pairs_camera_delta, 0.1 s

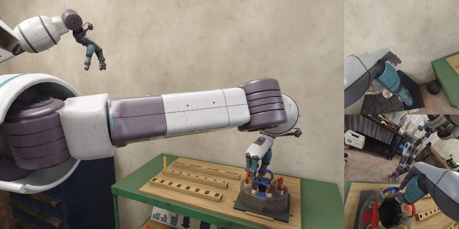R 334 249 906, -2 98 19, -85 8 -52, 5, tips 21 40 153, 24 74 155, 9 56 80. L -414 -256 1238, 3 98 20, -30 20 -93, 119, tips 21 14 152, 30 -130 154, 6 -130 154. Base. Camera 582, -3 -98 -20

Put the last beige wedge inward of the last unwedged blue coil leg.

R: position x=+0 y=-3 z=-1 grip=+8 thumb thumb_x=+0 thumb_y=-5 thumb_z=+0 index index_x=-1 index_y=+7 index_z=+0 middle middle_x=+0 middle_y=-1 middle_z=+9 | L: position x=+0 y=+0 z=+0 | base forward=+0 left=+0 turn_left=+0.0
